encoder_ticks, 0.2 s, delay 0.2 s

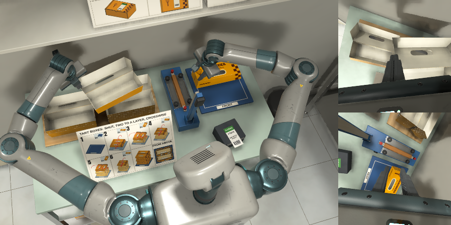R joints 98 43 -92 107 -96 81 -42, 652 -199 305, 26 7 -96, 92 27 27, 34. L joints 93 51 -84 91 85 -83 66, 715 339 313, 27 -8 -96, 41 -89 19, 0. Torso joints 850. Base. Camera -165 203 1578, 45 -15 -88, -26 -97 3
3163,2537,1006,3268,961,2974,1575,34,3105,2626,1095,3088,3015,1101,2803,0,850,0,0,2048

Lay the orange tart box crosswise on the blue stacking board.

3207,2397,1039,3213,1060,3044,1574,34,3138,2510,1086,3158,2991,1045,3060,0,849,0,0,2048
